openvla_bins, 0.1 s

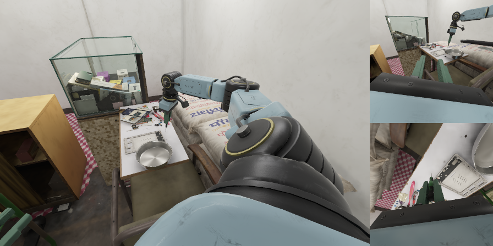R -88 -14 787, -17 78 61, -37 52 -77, 12. L -363 204 341, 18 -56 81, 95 31 0, 30. Camera 1235, 0 -82 -57

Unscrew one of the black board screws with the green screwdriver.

130 129 129 130 126 132 1 128 128 128 128 128 128 71
